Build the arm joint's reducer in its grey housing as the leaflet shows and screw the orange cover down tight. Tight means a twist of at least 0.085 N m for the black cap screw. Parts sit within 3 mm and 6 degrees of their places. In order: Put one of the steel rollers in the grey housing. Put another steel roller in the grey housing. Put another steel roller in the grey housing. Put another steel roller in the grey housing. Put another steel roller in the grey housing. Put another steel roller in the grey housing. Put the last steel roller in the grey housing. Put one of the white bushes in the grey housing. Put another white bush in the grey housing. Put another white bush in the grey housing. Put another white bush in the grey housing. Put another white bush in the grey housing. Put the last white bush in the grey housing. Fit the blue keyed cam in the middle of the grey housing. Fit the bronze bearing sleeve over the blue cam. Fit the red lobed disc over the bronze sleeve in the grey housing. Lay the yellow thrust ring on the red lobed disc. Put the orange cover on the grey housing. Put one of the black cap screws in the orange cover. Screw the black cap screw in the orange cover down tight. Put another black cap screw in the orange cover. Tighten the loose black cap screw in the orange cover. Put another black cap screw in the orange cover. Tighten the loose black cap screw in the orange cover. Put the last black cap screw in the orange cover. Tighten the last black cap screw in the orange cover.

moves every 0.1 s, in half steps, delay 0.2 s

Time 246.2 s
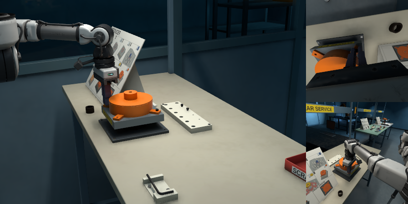C520 R458606546501600501458500591008e367542547

hold
hold
hold
hold
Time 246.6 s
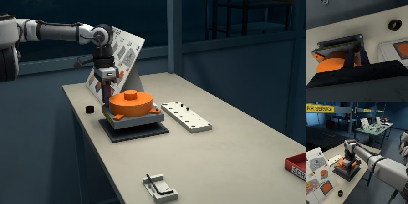C520 R457606547501600501460500592018e367542547

R500500500500476500500
R500500500500432500500e500494500
R500500500500396500500
R502500501500384500500e500490500
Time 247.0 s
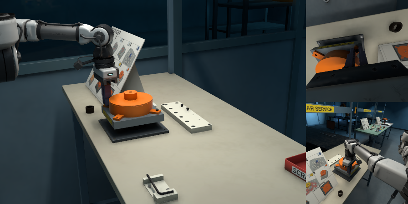C520 R458606546501600500443500582012e367541547

R502502501500382500500
R500500500500382500500e504486499
R500500500500382500500
R500500500500382500500e498488499
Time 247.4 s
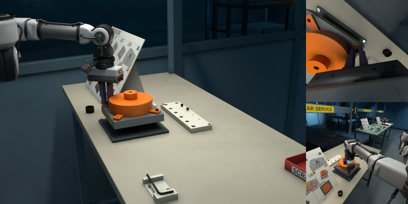C520 R458606546500600500403500525012e368540547

R502500501500382500500
R500500500500382500500e504488499
R500502500500384500500
R500500500500384500500e501486498
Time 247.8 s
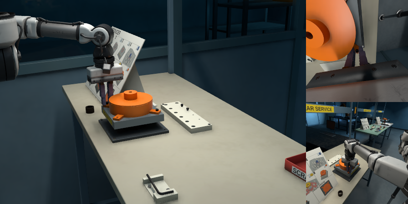C520 R458606546500600500415500447012e368538547

R500500500500382500500
R500500500500382500500e502486499
R500500500500382500500
R500500500500382500500e502486499
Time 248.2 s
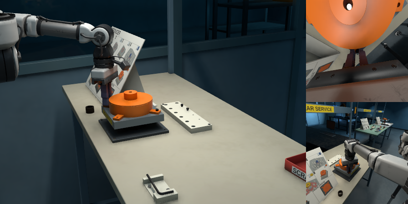C520 R458606546500600500481500402012e368536547

R500500500500382500500
R500500500500384500500e502484499
R502500501500384500500
R502500501500382500500e502484499
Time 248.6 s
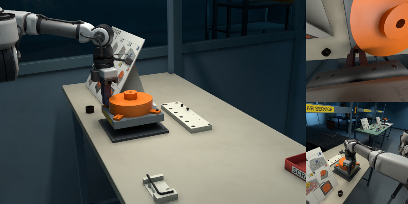C520 R457606546500600500566500425012e368533546

R500500500500382500500
R500500500500382500500e503480497
R500500500500382500500
R502500501500382500500e505480497
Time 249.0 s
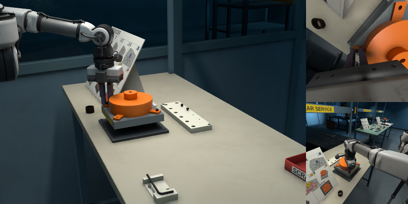C520 R458606546500600500599500487012e369531546

R502500501500408500500
R500500500500450500500
hold
hold
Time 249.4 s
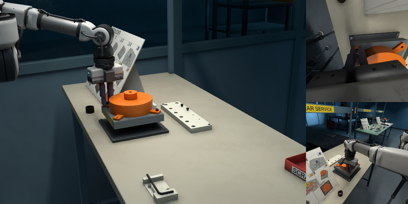C520 R458606546500600500584500554012e370527546

hold
R500500500500502500487
hold
R500500500500500500500
hold
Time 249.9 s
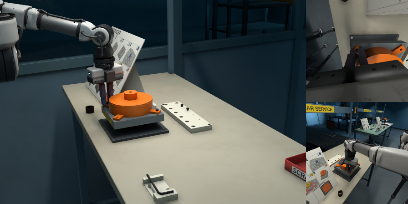C520 R458606546500600500583500556012e370527546

hold
hold
R500500500500524500500
R500500500500568500500e498508501
R500500500500602500500
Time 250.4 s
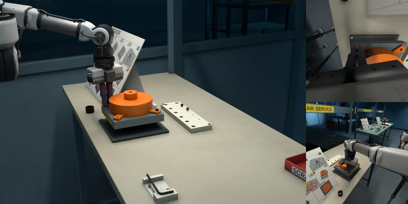C520 R458606546500600500583500556009e370527546

R500500500500616500500e499512502
R500500500500618500500
R500500500500618500500
R500500500500618500500e499514502
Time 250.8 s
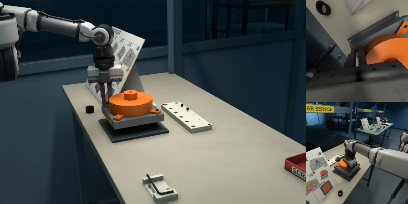C520 R458606546500600500600500500009e369530546

R500500500500618500500
R500500500500618500500
R500500500500618500500e498512501
R500500500500602500500
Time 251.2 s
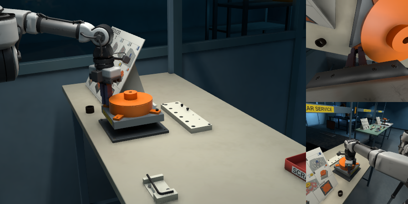C520 R458606546501600500561500420009e368534546

R500500500500572500500
R500500500500550500500
R500500500500540500500
R500500500500538500500e500500500
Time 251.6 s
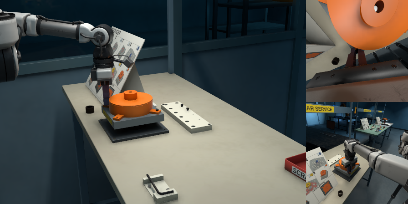C520 R458606546501600500507500400009e368535547

R500500500500538500500
R500500500500556500500
R500500500500584500500e502506501
R500500500500592500500
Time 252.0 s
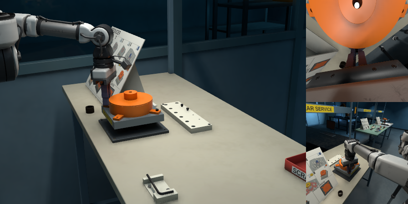C520 R458606546501600500479500402009e368536547

R500500500500572500500
R500500500500550500500
R501500498500540500500
R501500498500538500500e500498500
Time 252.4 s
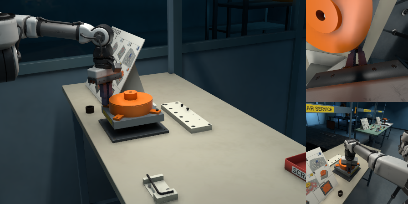C520 R458606546501600500432500427009e368538547

R501500498500540500500
R500500500500556500500
R500500500500584500500e502506501
R500500500500606500500
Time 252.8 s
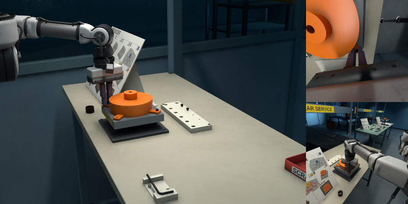C520 R458606546501600500414501449009e368538547

R501500498500616500500e502504501
R501500498500618500500
R501500498500618500500
R500500500500618500500e502508501
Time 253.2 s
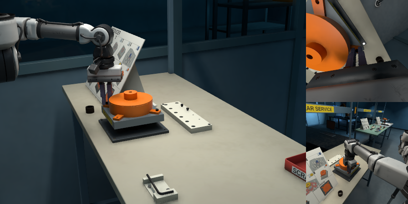C520 R458606546500600500401500513008e368540547

R500500500500618500500
R500500500500594500510
R500500500500550500504
hold
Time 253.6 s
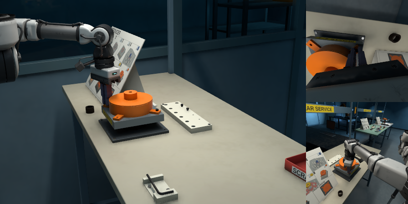C520 R458606546501600500442500581008e367541547

hold
R501500496500476500500e500490500
R501500496500432500500
R501500498500398500500e500490500
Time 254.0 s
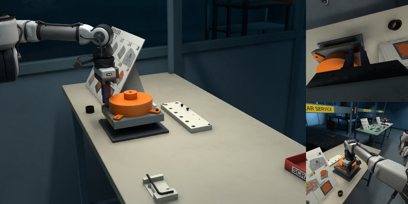C520 R457606547501600500461500592018e367542547

R502500501500384500500
R502500501500382500500e506488500
R500502500500382500500
R500500500500382500500e498488499
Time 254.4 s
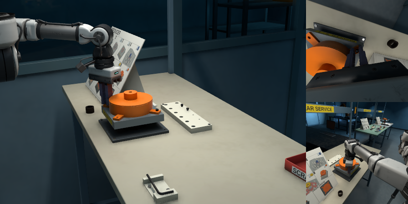C520 R458606546501600500416500554012e367541547

R501500502500382500500
R502500501500382500500e506488500
R500502500500382500500
R500500500500382500500e502488499
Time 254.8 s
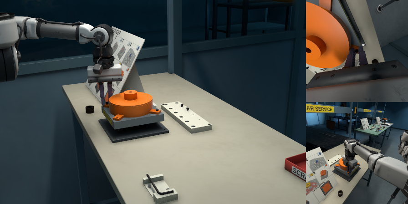C520 R458606546501600500403501476012e368539547

R500500500500384500500
R500500500500384500500e504486499
R500500500500382500500
R500502500500382500500e504486499
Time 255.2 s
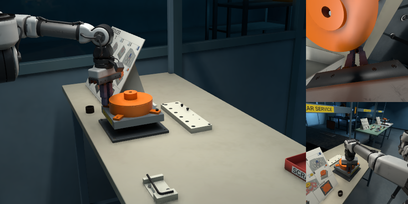C520 R458606546501600500451500413012e368537547

R500502500500382500500
R500500500500382500500e502486499
R500500500500382500500
R502500501500384500500e502484499
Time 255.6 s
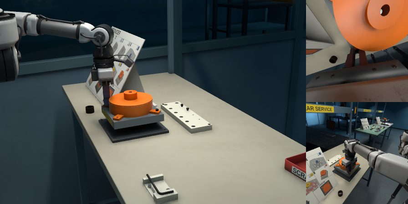C520 R458606546500600500530500405013e368534547

R502500501500384500500
R502500501500382500500e502484499
R500500500500382500500
R499500502500382500500e503480497
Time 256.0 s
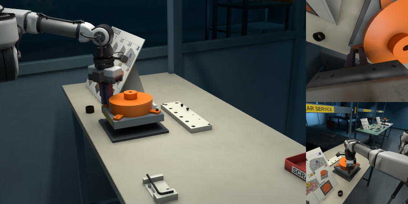C520 R458606546500600500590500456012e369532546

R502500501500382500500
R502500501500406500500
R500500500500450500500
hold
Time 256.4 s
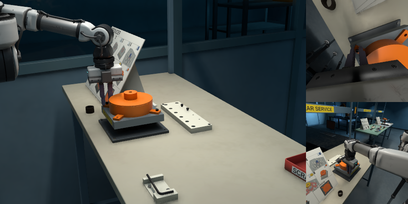C520 R458606546500600500589500545012e370528546

hold
hold
R500500500500500500487
hold
hold
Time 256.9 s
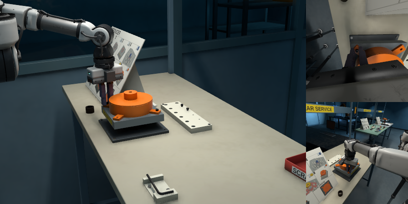C520 R458606546500600500583500556012e369528546

hold
hold
hold
R500500500500526500500e500498500
R500500500500568500500
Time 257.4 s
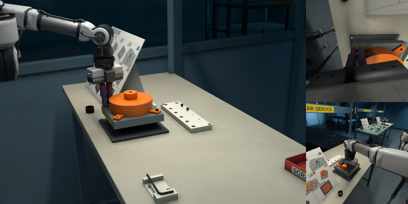C520 R458606546500600500583500556008e369528546

R500500500500602500500e498512501
R500500500500614500500
R500500500500618500500e499514502
R500500500500618500500
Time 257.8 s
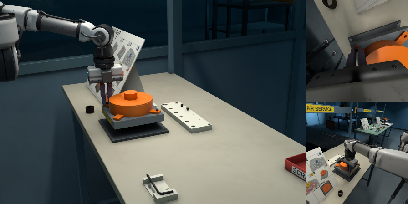C520 R458606546500600500598500519008e369530546

R500500500500618500500e499512502
R500500500500618500500
R500500500500618500500e498512501
R500500500500618500500
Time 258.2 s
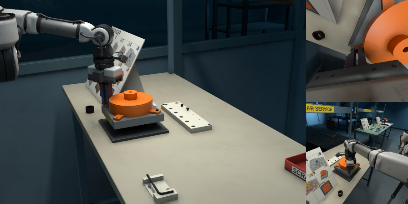C520 R458606546501600500581500442008e368533546

R500500500500616500500e498510501
R500500500500616500500
R500500500500618500500e502504501
R500500500500618500500
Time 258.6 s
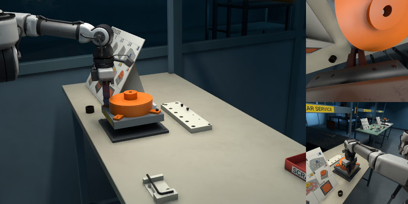C520 R458606546501600500513500401008e368536547

R500500500500618500500
R500500500500618500500e498514501
R500500500500616500500
R500500500500616500500e502504501
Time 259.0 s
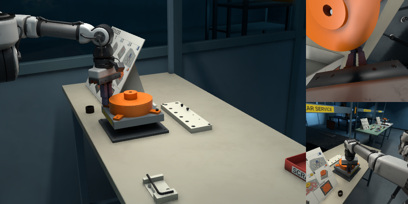C520 R458606546500600500429500429008e368538547

R500500500500618500500
R500500500500618500500e500504500
R500500500500618500500
R500500500500618500500e502504501
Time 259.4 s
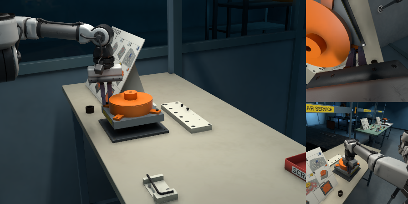C520 R458606546501600500400501503008e367540547

R500500500500618500500
R500500500500616500500
R500500500500592500510e502504501
R500500500500550500505
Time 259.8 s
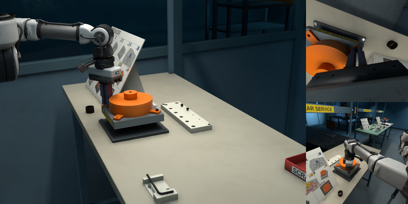C520 R458606546501600500427500568008e367541547

hold
hold
R501500496500476500500
R501500498500432500500
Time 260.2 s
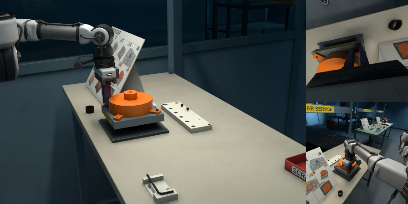C520 R457606547500600500461500592018e367541547

R502500501500396500500e500492500
R502500501500382500500
R502500501500382500500e506488500
R500500500500384500500
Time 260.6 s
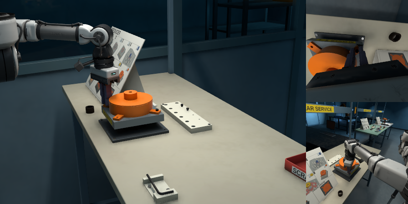C520 R457606546501600500429500570013e367541547

R500500500500382500500e500492500
R502500501500382500500
R502500501500382500500e506486500
R502500501500382500500
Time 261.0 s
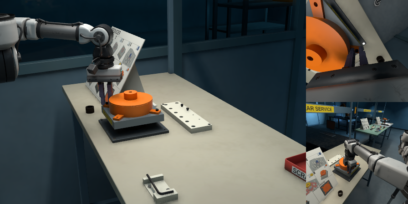C520 R457606546501600500400501496013e367540547

R500500500500382500500e502486499
R500500500500384500500
R498500499500384500500e502486499
R500500500500382500500
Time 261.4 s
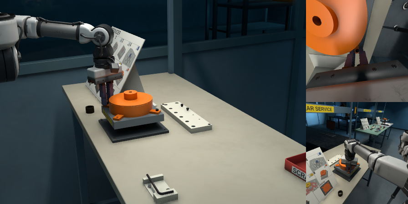C520 R458606546501600500443501418013e368537547

R500498500500382500500e502486499
R500500500500382500500
R500500500500382500500e502484499
R500500500500384500500
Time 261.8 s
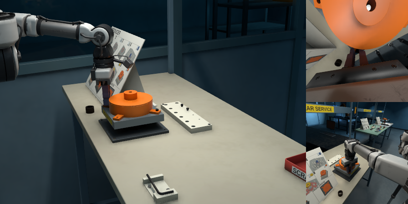C520 R458606546501600500511500401013e368535547

R502498501500384500500e502484499
R502500501500382500500
R502500501500382500500e501482498
R500500500500382500500
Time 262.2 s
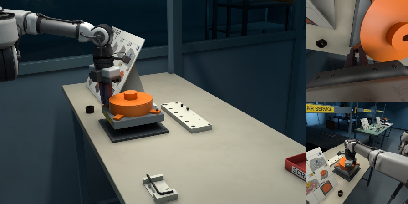C520 R458606546500600500579500439013e368533546

R500498500500382500500e503480497
R502500501500382500500
R502500501500408500500
R500500500500450500500e502490499
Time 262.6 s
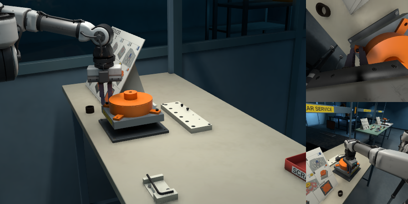C520 R457606546500600500599500517013e369529546

hold
hold
hold
R500500500500502500487
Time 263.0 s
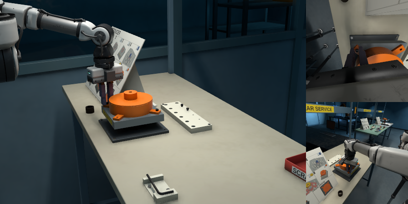C520 R458606546500600500583500556013e370527546

hold
hold
hold
hold
hold
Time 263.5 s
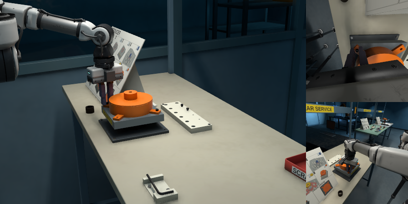C520 R458606546500600500583500555013e370527546

R500500500500524500500
R500500500500566500500
R500500500500602500500e493516502
R500500500500616500500
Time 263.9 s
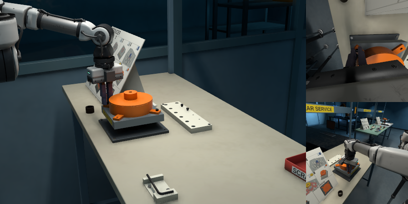C520 R458606546500600500586500551008e370528546

R500500500500618500500e498510501
R500500500500616500500
R500500500500616500500
R500500500500618500500e498514501
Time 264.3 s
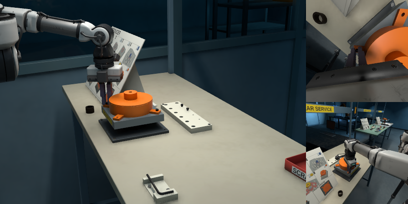C520 R458606546500600501598500479008e369531546

R500500500500618500500
R500500500500618500500
R500500500499616502500e501512502
R500500500499616502500
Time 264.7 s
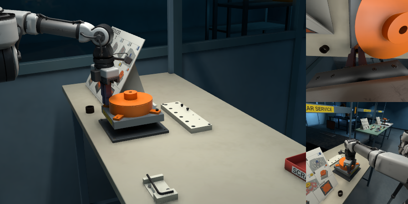C520 R458606546501600501551500414008e368534546

R500500500500618500500e500506500
R500500500498618499500
R500500500500618500500e502508501
R500500500500618500500
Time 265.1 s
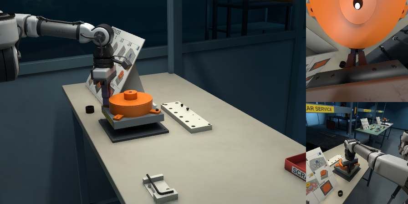C520 R458606546500600501473501404008e368537547

R500500500500618500500e502508501
R500500500500616500500
R500500500500616500500e502504501
R500498500500618500500
